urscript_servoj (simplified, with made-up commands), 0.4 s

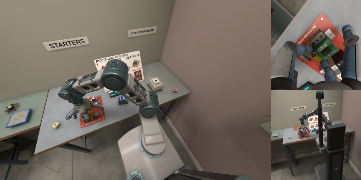R joints 16 -80 28 94 2 57 63, 412 328 69, 3 0 -100, 100 -2 3, 36, tips 0 -26 155, 98 0 156, 0 29 157, -97 0 156. Torso joints 589. Base. Camera 10 133 695, 58 -25 -78, -40 -92 0
servoj([0.2747, -1.3910, 0.4953, 1.6433, 0.0425, 0.9923, 1.1040])
rq_move(197)
set_thumb([0.000, -0.026, 0.155])
set_index([0.098, 0.000, 0.156])
set_middle([0.000, 0.029, 0.157])
set_ring([-0.097, 0.000, 0.156])
set_torso([0.589])
set_base([0.000, 0.000, 0.0000])

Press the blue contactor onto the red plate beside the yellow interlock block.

servoj([0.3045, -1.4053, 0.4312, 1.6717, 0.0411, 1.0168, 1.0455])
rq_move(168)
set_thumb([0.000, -0.037, 0.158])
set_index([0.118, 0.000, 0.143])
set_middle([0.000, 0.037, 0.158])
set_ring([-0.119, 0.000, 0.143])
set_base([0.000, 0.000, -0.0001])
